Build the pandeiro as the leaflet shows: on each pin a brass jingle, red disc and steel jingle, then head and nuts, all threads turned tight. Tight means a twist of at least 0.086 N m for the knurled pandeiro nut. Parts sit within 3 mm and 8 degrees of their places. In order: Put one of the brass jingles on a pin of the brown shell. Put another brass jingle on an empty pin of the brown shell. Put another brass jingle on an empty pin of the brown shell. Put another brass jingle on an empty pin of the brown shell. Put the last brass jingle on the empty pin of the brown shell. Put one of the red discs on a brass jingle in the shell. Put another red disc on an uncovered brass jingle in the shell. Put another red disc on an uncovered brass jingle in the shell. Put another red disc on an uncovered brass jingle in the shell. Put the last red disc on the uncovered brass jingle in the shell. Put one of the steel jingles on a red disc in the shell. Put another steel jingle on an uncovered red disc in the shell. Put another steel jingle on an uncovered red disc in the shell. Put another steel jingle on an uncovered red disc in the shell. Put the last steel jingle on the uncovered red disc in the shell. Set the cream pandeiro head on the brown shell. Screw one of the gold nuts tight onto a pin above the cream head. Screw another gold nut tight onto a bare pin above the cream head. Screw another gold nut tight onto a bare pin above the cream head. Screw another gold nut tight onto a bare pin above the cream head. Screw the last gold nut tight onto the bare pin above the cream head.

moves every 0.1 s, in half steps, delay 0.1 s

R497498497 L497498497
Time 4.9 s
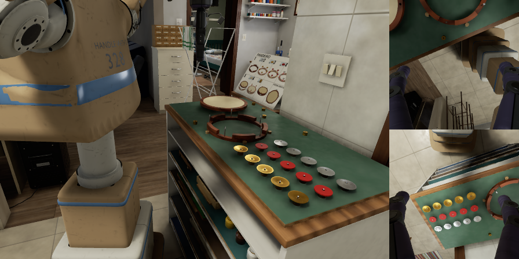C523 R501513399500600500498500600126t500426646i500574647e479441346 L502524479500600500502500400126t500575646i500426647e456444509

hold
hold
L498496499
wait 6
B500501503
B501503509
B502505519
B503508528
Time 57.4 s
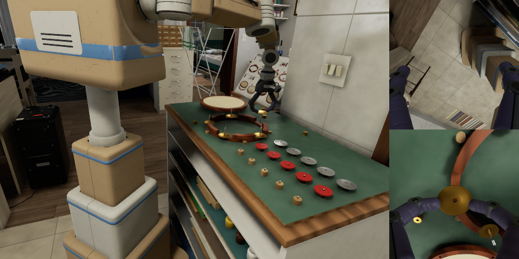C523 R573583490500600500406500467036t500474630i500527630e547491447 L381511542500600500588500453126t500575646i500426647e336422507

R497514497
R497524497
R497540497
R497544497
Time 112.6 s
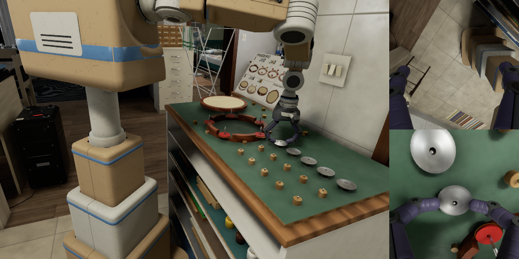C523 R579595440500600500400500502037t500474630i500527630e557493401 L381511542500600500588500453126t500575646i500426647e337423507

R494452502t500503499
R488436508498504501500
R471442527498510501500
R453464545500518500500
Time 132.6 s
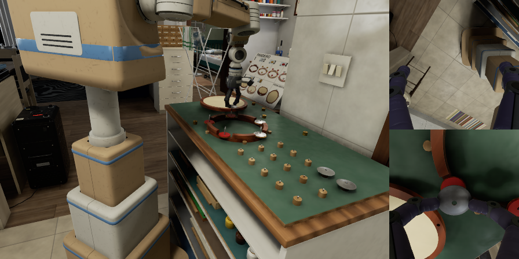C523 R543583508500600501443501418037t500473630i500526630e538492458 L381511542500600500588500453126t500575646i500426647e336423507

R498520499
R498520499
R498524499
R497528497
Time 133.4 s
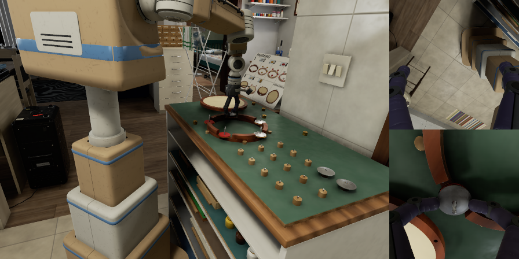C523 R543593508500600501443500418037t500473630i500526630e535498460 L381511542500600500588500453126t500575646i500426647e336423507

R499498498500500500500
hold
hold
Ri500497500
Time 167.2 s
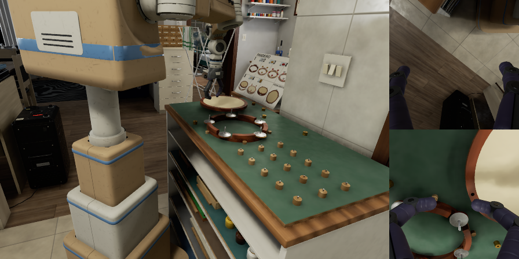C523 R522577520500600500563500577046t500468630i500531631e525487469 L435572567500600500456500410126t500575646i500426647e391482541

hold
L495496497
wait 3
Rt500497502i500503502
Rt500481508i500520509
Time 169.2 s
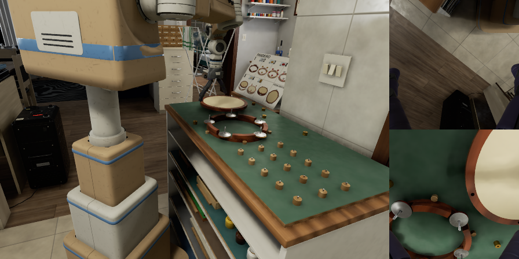C523 R522577520500600500563500577126t500399626i500602629e525487469 L435572567500600500456500410126t500596632i500405635e391482542

Lt500503497
hold
hold
B501501498
B503504489
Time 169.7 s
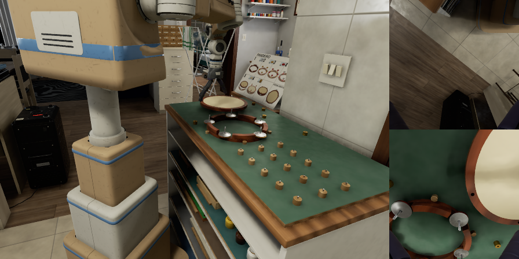C523 R522577520500600500563500577126t500399626i500602629e525487469 L435572567500600500456500410126t500602627i500398629e391482542

L497498497 B506509476
B509513463
B512517451
B515520441
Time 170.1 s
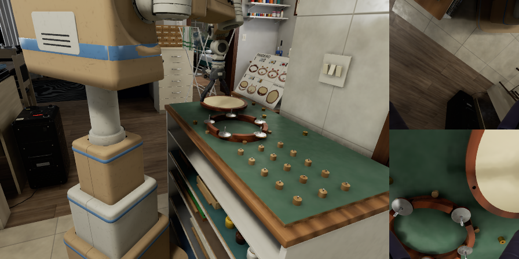C523 R525577517500600501568500573126t500399626i500602629e525488467 L441572569500600500451500413126t500602627i500398629e396482547

B518523433
B520526424
B521527420
B522527419
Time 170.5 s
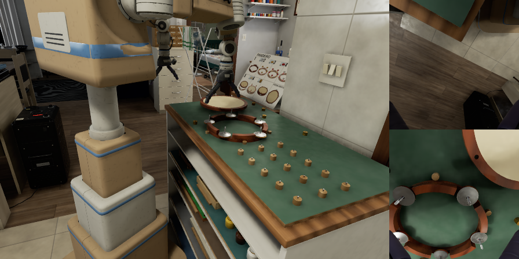C523 R535577506500600501582500557126t500399626i500602629e524488455 L463572575500600500434500425126t500602627i500398629e417482563

B522527418
B521526422
B519525427
B517523434
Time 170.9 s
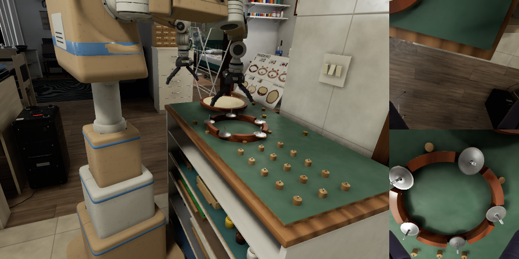C523 R543577491500600501593500537126t500399626i500602629e520487444 L489572575500600500418500442126t500602627i500398629e441482574

B515520443
B513516452
B509512464
B505508477
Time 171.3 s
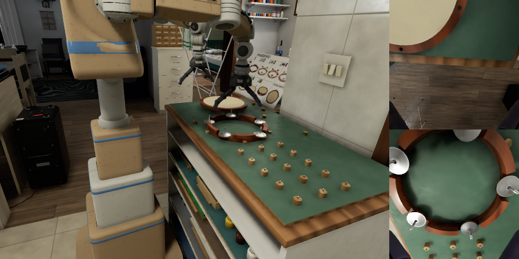C523 R545577481500600501597500523126t500399626i500602629e518487439 L504572572500600500411500455126t500602627i500398629e454482578

hold
hold
hold
hold
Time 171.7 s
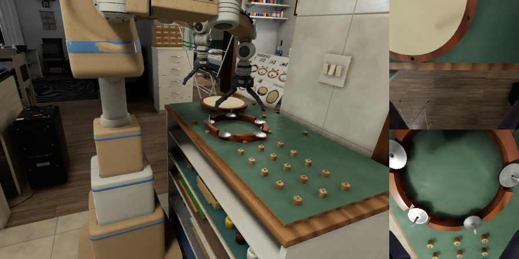C523 R546577478500600501598500519126t500399626i500602629e516487437 L508572570500600500409500458126t500602627i500398629e458482578

hold
R495498512507502502500 L500498500493496498500
R490498530516506504500 L501502498486490494500
R485500561531510505500 L507506496473480485500
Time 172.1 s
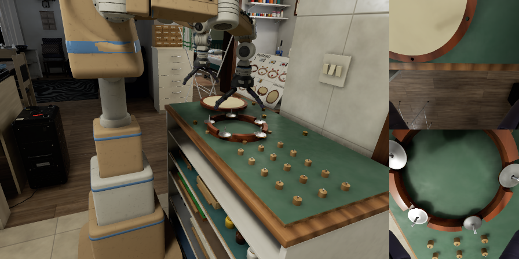C523 R546577479500600502598500519126t500399626i500602629e516488437 L509572570501600499409500458126t500602627i500398629e458482579

R480502587543514506500 L513512494462470476500
R476502609554518505500 L518514497455464467500
R473504621560522505500 L520518496451460462500
R474504624564522504500 L521518494452458458500
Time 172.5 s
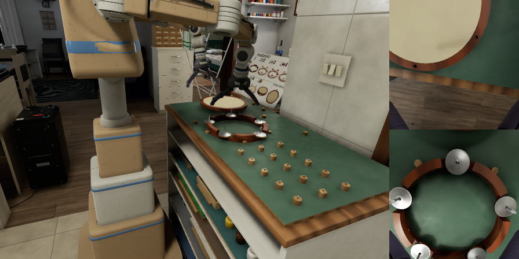C523 R542578500498594533600500508126t500399626i500602629e517496431 L513575569521594474421501439126t500602627i500398629e444492596

R474508624565522502500e482580480 L521518494455458455500
R476516616560520499500e470588496 L519526492462462455500
R478526596551516497500e460592512 L517534493469468459500
R487534560534512496500 L509540495479478471500
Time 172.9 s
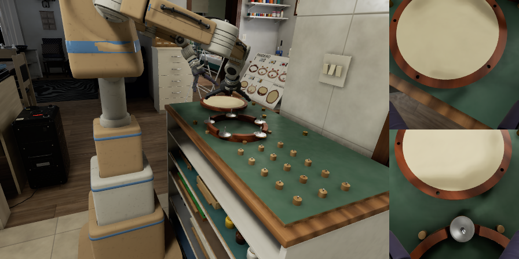C523 R538580523503576565600501495126t500399626i500602629e514508429 L518579567551576460439500421126t500602627i500398629e430504604

R493532527520508496500 L503534497489488484500
R498518507 L501520496
hold
hold
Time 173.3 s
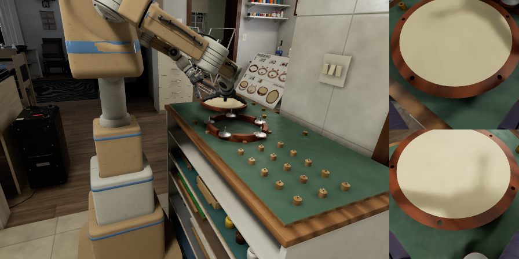C523 R537586532508564576599500489126t500399626i500602629e508519431 L520586567565565459447500415126t500602627i500398629e424514603

hold
R497498497
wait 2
L503496495
hold
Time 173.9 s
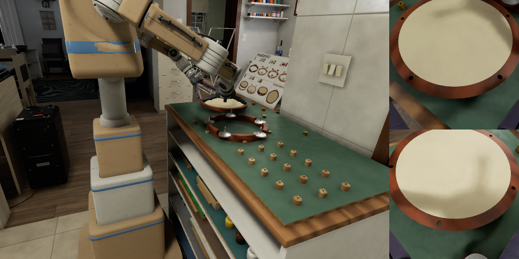C523 R537586532508564576599500489126t500399626i500602629e508519431 L520586567565565459447500415126t500602627i500398629e424514603

hold
hold
R497510497 L499510496
R497524497 L498526494e513510486
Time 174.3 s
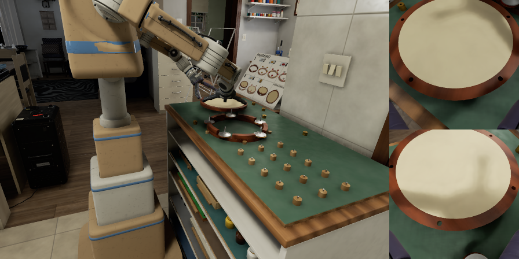C523 R537586532508564576599500489126t500399626i500602629e508519431 L520586567565565459447500415126t500602627i500398629e425514603

R496538499 L500538492e515518479
R499540502 L504540493e517522474
R495530510 L509528487e520518475
R494510516 L512510484e521510479
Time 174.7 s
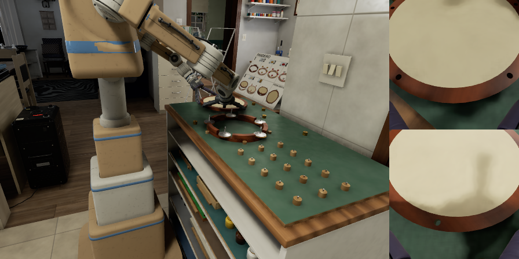C523 R537594533508564576599500490126t500399626i500602629e505522435 L521594566565565459447500415126t500602627i500398629e427518599

R492498517 L511498480e518504484
R491496513 L507498481e513504488
L504496484e512502490
R491494505i500496504 L502494487499502498500i500503503
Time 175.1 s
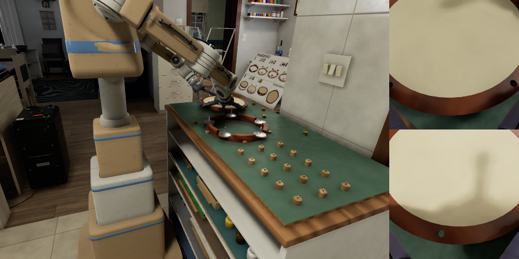C523 R536595536509564576599500488126t500399626i500606625e503522440 L523595563565565460448500415126t500602626i500395626e429519597

Ri500494504 Lt500499500i500504504
Ri500493505 Li500505504
Ri500493505 Li500507506
R490484503 L499486490t500499500i500508506
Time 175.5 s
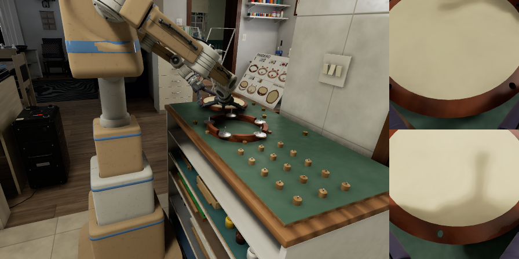C523 R537595536510564576599500488126t500398626i500603628e503522440 L523595563566564460448500414126t500602626i500394625e429519597

R488472503i500496503 L501476489i500508506
R490452503i500496503 L502454487i500508506
R489438499 L503438482500504500500
R489434484500498500500 L503434468500506500500i500508505
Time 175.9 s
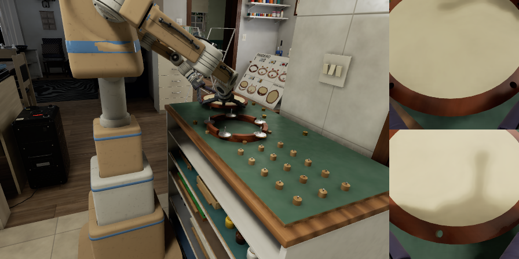C523 R537590535510564576599500487126t500398626i500603628e505521437 L523590563566564460448500414126t500602626i500396627e428518599

R490446465500500500500 L506446450500508500500
R491466440500502500500e521492429 L510466426500512500500i500508505e533488486
R491484419502506501500e514498414 L514482406500516500500e544498472
R491494405502508501500i500495504 L516492393500516500500i500508505e549506461
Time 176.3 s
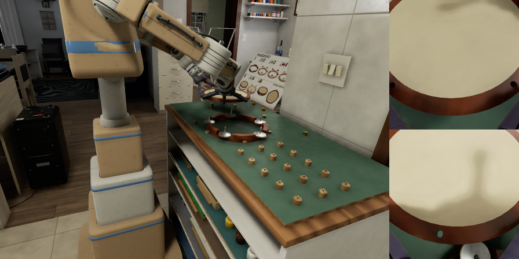C523 R537581526513565575599500484126t500398626i500603628e509519424 L524581554564564458445500416126t500602626i500397628e429514600

R490496403500508500500i500494504 L515494389501516498500e551510454
R490496403500508500500 L515494387501518498500e552508449
R490496401500510500500 L515494387500518500500e554508442
R490496403502508499500 L515494387500516500500e555508438
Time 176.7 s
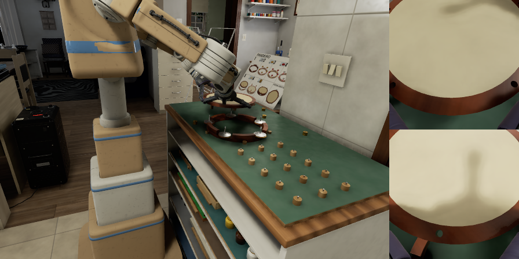C523 R537581505520565574597500474126t500398626i500603628e509519403 L527582535560564452437500422126t500602626i500398628e437515593

R490496403500508500500 L514496385499516498500e554506434
R490498403500508500500 L514496385499518498500e552506428
R492496409500508500500 L514494392500516500500e544512422
R491496421502506499500i500494504 L512494400500514500500
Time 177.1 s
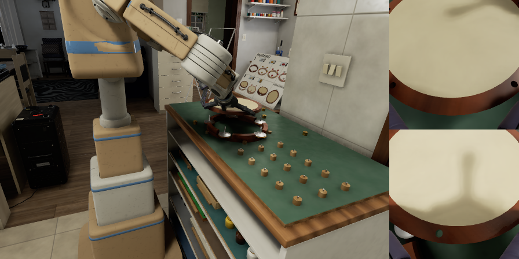C523 R537582481528565571593500464126t500398626i500603628e502515380 L530582511554564446429500429126t500602626i500398628e448518579

R491496436502504499500 L509494416500514500500i500507505
R489496457500502500500 L505494438
R492496479500500500500 L502494458499508498500
R493494496 L501494475t500499501
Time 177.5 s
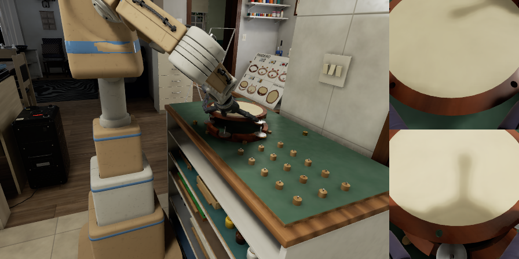C523 R537582469531564570591500459126t500398626i500603628e498513373 L532582500551565443426500433126t500602626i500397628e451518571

hold
hold
hold
R490498503 L497496482t500498501
R491504497 L496500474
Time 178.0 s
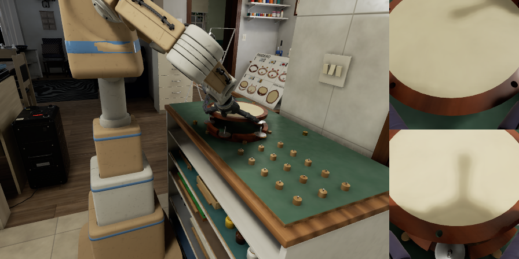C523 R537582468532564570591500459126t500398626i500603628e497512371 L532582499551564443425500433126t500602626i500397628e452519569

R492510486502496499500 L497506463502504499500
R492512479 L498508457504504499500
R492510481504496499500 L498506459
R491506490 L497502470i500508506
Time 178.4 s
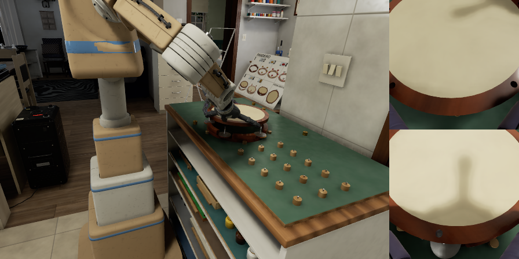C523 R537585463532564570591500458126t500398626i500603628e495512369 L532584494551565444425501434126t500602626i500397628e453519565

L496498480t500498501
hold
Li500509506
hold
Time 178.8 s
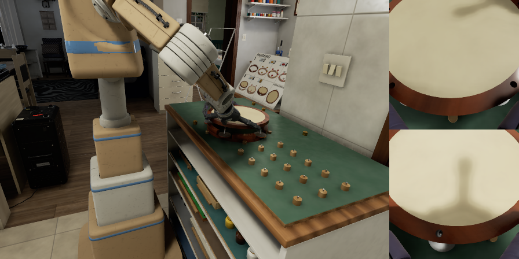C523 R537586461532563571591500458126t500398626i500603628e494512368 L532585492551565444425501434126t500601626i500397628e453520562

hold
R493498511 L499496488501502498500
R493502511 L499500488
R491504511t500501501 L497504488i500509506
R491506511 L497506490
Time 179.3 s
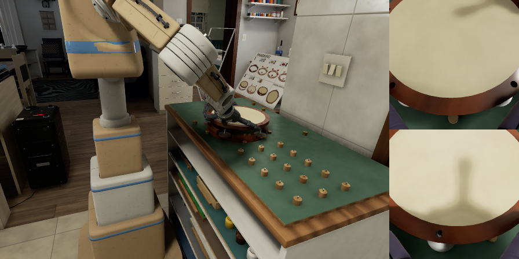C523 R537587461532563571591500458126t500398626i500603628e494512368 L533586492551565444425502434126t500601626i500397628e453521562

R491514513i500494505 L497514490
R491520513 L497520490
R491518511 L497518490
R493514511i500492506 L497512490
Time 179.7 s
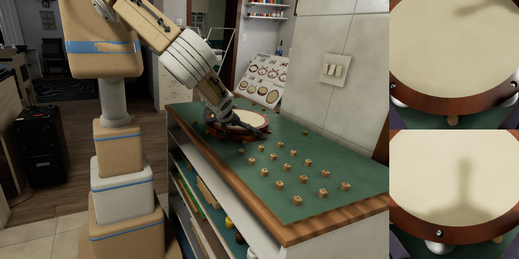C523 R537591461532563571591500458126t500398626i500604627e493515369 L533591492551565444425502434126t500601626i500398628e453522559

L497504490
R491498511
R491496511i500492506
hold
R492496509i500491506 L495494491
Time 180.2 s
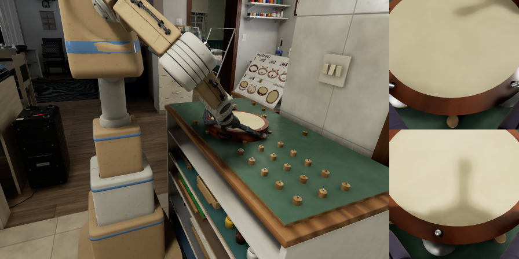C523 R537592461532563571591500458126t500398626i500603628e493516370 L533592492551565444425502434126t500601626i500397628e453523558

R492496502 L495494497498504501500
R492494494 L493494506496504501500
R491494484 L489494518t500499501
R490490474500496500500 L483490526
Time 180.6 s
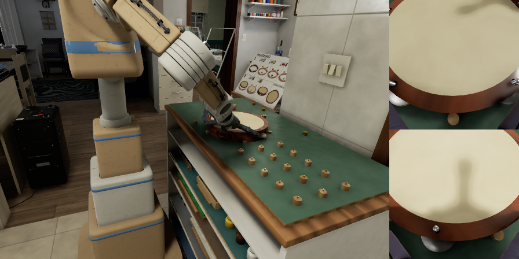C523 R537592460532563571591500459126t500398626i500599631e493515369 L532592493550565443424501435126t500601626i500401630e453523559

R490468474t500501500i500498502 L483470526501502502500i500504503e499484540
R492446481498496501500t500500499i500503498 L482448522i500497498e503472547
R495440489494492502500t500499499i500506496 L469440530506506505500t500501499i500493495
R496448493488484503500i500506496 L453448545509512508500i500493495
